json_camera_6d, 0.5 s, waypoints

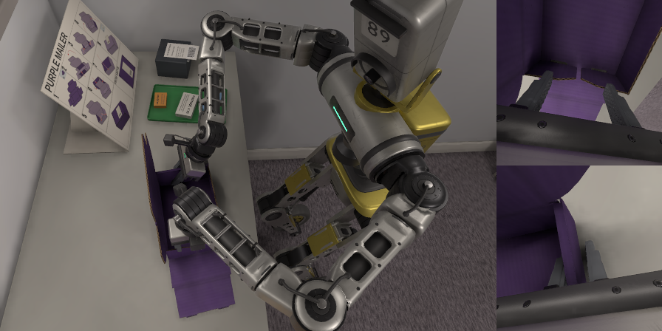R -214 36 994, -59 55 59, -25 -82 52, 19. L -128 191 837, -9 53 84, 97 -14 20, 74. Base. Camera 892, 8 -54 -84
{"right": {"position": [-0.214, 0.036, 0.994], "rotation": [-0.765, -0.156, -0.625, -0.254, -0.818, 0.516], "gripper": 0.019}, "left": {"position": [-0.128, 0.191, 0.837], "rotation": [-0.227, -0.833, 0.505, 0.969, -0.144, 0.199], "gripper": 0.074}, "base": [0.000, 0.000, 0.000]}

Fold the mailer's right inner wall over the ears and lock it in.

{"right": {"position": [-0.220, 0.042, 1.019], "rotation": [-0.763, -0.154, -0.628, -0.252, -0.824, 0.508], "gripper": 0.019}, "left": {"position": [-0.127, 0.200, 0.851], "rotation": [-0.227, -0.828, 0.513, 0.970, -0.146, 0.193], "gripper": 0.074}, "base": [0.000, 0.000, 0.000]}
